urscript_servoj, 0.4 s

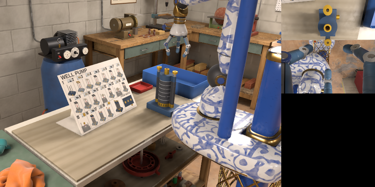R joints -28 -8 -43 114 -6 72 107, 363 -108 359, 0 -1 -100, -49 -87 1, 74, tips 0 -45 146, 39 23 146, -39 22 147. Torso joints 579. Base. Camera -424 1081 737, 60 -70 -40, -75 -66 4
servoj([-0.4947, -0.1390, -0.7565, 1.9873, -0.1067, 1.2592, 1.8640])
rq_move(123)
set_thumb([0.000, -0.045, 0.146])
set_index([0.039, 0.023, 0.146])
set_middle([-0.039, 0.022, 0.147])
set_torso([0.579])
set_base([0.000, 0.000, 0.0000])

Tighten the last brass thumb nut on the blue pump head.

halt
